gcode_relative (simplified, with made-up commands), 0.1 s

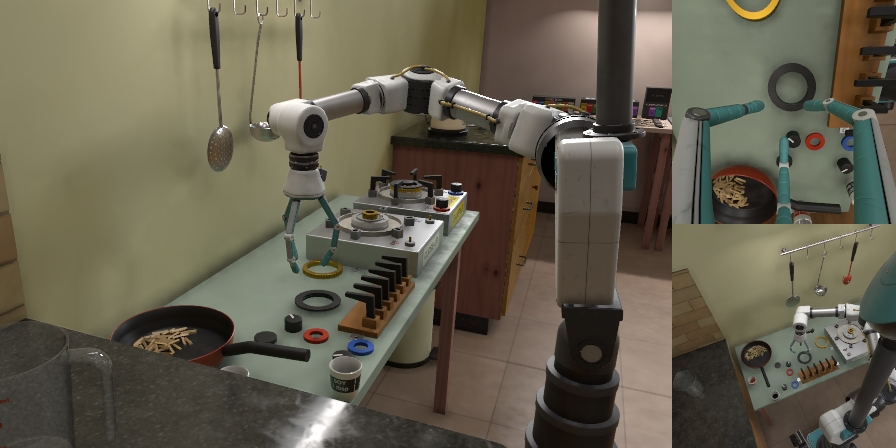R 562 -73 887, -1 0 -100, -81 59 1, 64, tips 0 -39 199, 33 19 199, -33 19 199. Camera 142 1017 1357, 29 -90 -31, -95 -31 1

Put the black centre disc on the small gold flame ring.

G91 G1 X2.2 Y23.1 Z-6.4 A0.0 B0.0 C0.0 S64.5
